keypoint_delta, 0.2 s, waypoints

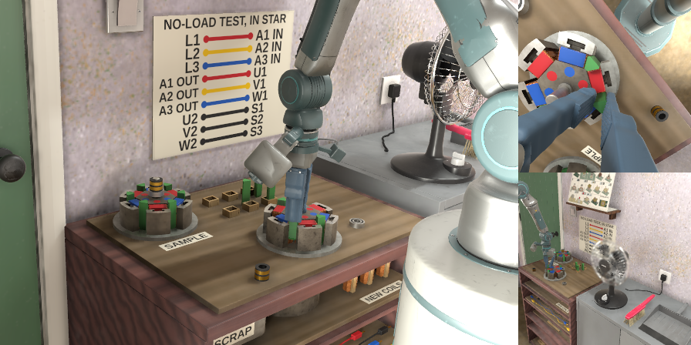R 99 516 1211, -1 100 -2, -30 -2 -95, 14. Camera 604, 2 34 94, 100 -6 0

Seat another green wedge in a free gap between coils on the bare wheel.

R501500500499501506496501496
